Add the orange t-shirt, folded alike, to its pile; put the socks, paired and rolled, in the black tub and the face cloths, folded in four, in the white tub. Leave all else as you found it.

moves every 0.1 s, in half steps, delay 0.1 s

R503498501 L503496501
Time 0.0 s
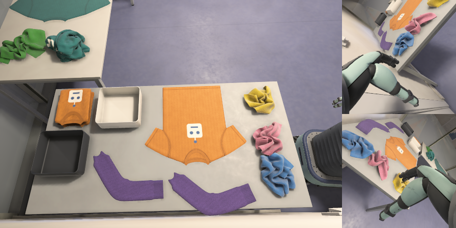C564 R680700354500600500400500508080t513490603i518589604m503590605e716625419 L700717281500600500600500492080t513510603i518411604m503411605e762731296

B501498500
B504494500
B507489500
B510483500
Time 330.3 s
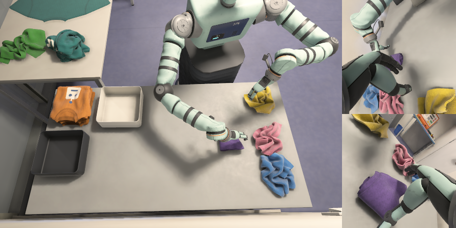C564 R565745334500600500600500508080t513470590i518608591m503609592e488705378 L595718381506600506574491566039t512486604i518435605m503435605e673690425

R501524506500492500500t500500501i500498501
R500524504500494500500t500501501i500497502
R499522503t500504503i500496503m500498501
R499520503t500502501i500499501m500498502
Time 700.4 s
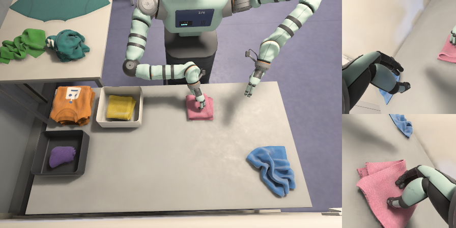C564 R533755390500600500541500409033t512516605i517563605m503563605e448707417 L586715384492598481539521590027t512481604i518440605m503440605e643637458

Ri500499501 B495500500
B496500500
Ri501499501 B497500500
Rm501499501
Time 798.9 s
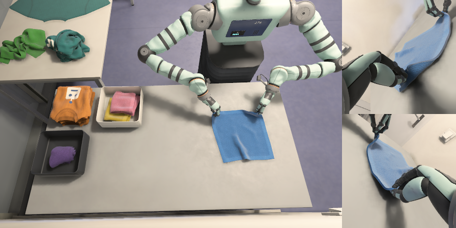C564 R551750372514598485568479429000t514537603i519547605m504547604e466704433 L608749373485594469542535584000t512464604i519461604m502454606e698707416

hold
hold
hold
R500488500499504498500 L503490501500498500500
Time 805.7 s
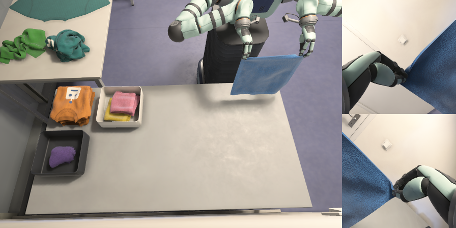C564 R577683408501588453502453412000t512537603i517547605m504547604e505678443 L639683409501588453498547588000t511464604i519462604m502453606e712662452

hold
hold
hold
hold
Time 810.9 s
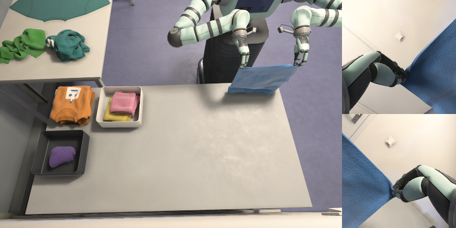C564 R577697403502588453503453412000t512537603i517547605m504547604e504691446 L639697405501588453498547588000t511464604i519462604m502453606e712673450

R501512486 L502510483
R500510484500500500500 L502508483500500500500
R501508481 L502508483502500499500
R500506479503500501500 L501508481
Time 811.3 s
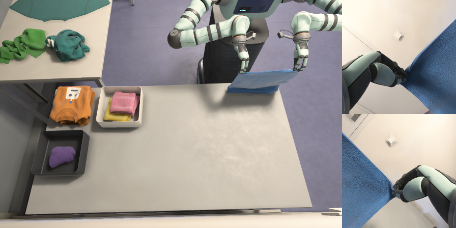C564 R577700399502589453503453412000t512537603i517547605m504547604e504693446 L639700401501589454498546589000t511464604i519462604m502453606e712675450

R500506479 L500506479
R500506479 L501506478503500501500
R501506478500500500500 L501506478
R501504478502500499500 L501506478
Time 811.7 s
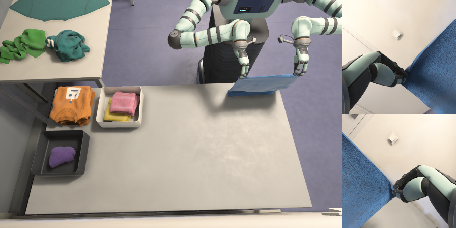C564 R577702394501589455503455411000t512537603i517547605m504547604e505694446 L639702396501590456498544590000t511464604i519462604m502453606e712677450

R500506477 L500506477500500500500
R500506477 L500506477
R500508477503500501500 L500508477503500501500
R499508475 L500508477
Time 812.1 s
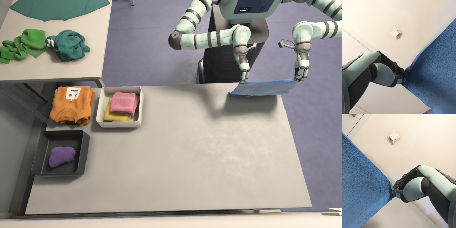C564 R577704388501590456503456410000t512537603i517547605m504547604e506695445 L639704390501590456498544590000t511464604i519462604m502453606e711678449

R501508474 L501508474502500499500
R501508474502500499500 L503510473502500499500
R500510472 L502510471
R500510472503500501500 L500510472501500502500
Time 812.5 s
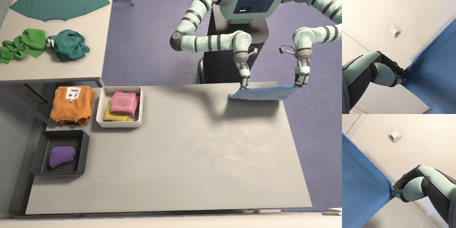C564 R577707382501591458503458409000t512537603i517547605m504547604e507696444 L639707384502591458498542591000t511464604i519462604m502453606e709680448

R499510475 L499510475503500501500e489502493
R499512475 L502510476e489502493
R500514477502500499500 L502510476e490506494
R500512477 L500514477500500500500
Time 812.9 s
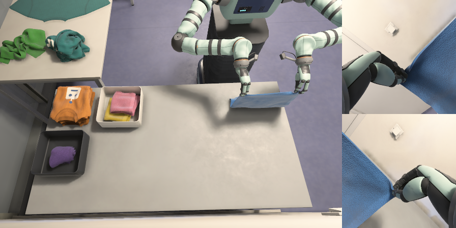C564 R578711376501591459503459409000t512537603i517547605m504547604e509696444 L639710377501591460498540591000t511464604i519462604m502453606e707681447

R500512477 L500514477
R500514477500500500500 L500514477503500501500
R501516478 L501514478
R501516478501500502500 L501516478
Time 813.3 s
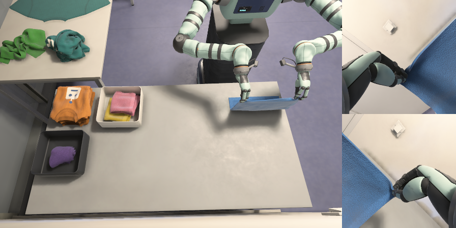C564 R578714371501592460503460408000t512537603i517547605m504547604e511697443 L640714372501592461498539592000t511464604i519462604m502453606e706682446

R500516479 L501516478
R500516479 L501516478500500500500
R500518479502500499500 L500518479
R500518479 L500518479
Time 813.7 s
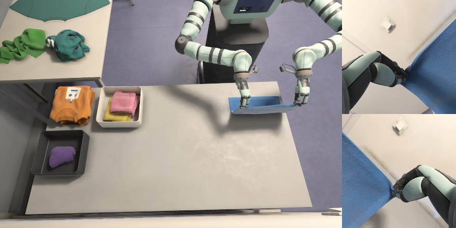C564 R578719365501592461503461408000t512537603i517547605m504547604e514699442 L640719366501592461498539592000t511464604i519462604m502453606e703686444

R500518479 L502518480502500499500
R500520479500500500500 L502520480
R501520481 L501520481
R500518484 L500518484501500502500
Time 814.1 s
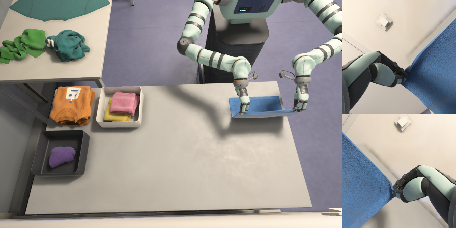C564 R578724359501593462503462408000t512537603i517547605m504547604e516700441 L640724361502593462498538593000t511464604i519462604m502453606e700688443

R499510491500500500500 L501510490
hold
hold
hold
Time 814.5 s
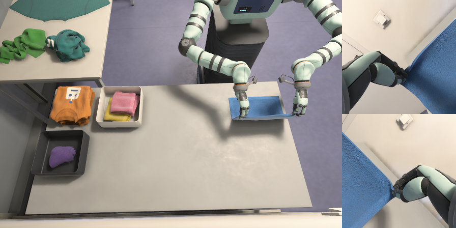C564 R578726357501593462503462407000t512537603i517547605m504547604e517701441 L640726359501593463498537593000t511464604i519462604m502453606e699689443

hold
hold
hold
R500500512 L501500513
R499504522 L500504523
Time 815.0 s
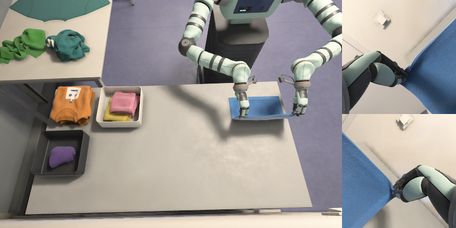C564 R578727358501593462503462407000t512537603i517547605m504547604e517701441 L640727360501593463498537593000t511464604i519462604m502453606e700689443

R499506526e490506506 L499506526497498499500e506504503
R499508526e490506506 L499508526
R499510526e492510507 L501508525
R499508526497500499500e493510508 L499508526
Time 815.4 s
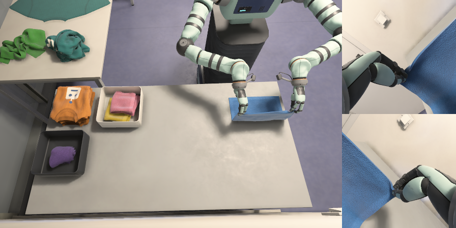C564 R578729364501593462503462408000t512537603i517547605m504547604e514703443 L640729365501592462497538592000t511464604i519462604m502453606e702690444

R499508526 L499510526
R499510526 L501510525498500501500
R500508523 L501508525
R500508523 L501508525
